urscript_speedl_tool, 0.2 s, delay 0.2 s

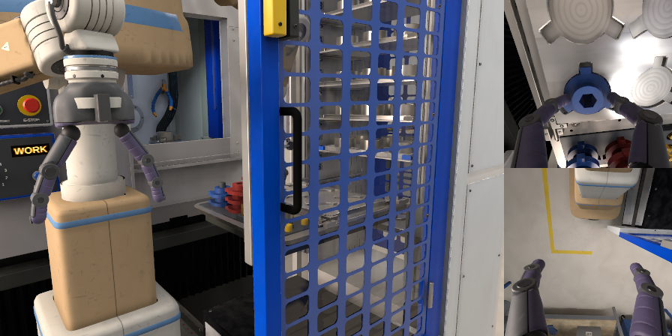R -192 120 470, 0 100 0, 81 0 59, 126, tips 0 -74 146, 0 74 147. L 63 267 1195, 2 100 -6, 57 -6 -82, 55, tips 0 37 146, 0 -34 146. Base. Camera 304, 0 17 99, 100 2 0

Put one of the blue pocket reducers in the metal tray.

speedl(in_tool([0.001, 0.002, 0.000, 0.00, 0.00, 0.00]), a=5) # right
rq_move(0) # right
set_thumb([0.000, 0.000, 0.000]) # right
set_index([0.000, 0.000, 0.000]) # right
speedl(in_tool([-0.010, 0.001, -0.043, 0.02, 0.01, -0.09]), a=5) # left
rq_move(124) # left
set_thumb([0.000, 0.000, 0.000]) # left
set_index([0.000, -0.003, 0.005]) # left
set_base([0.000, 0.000, 0.00])
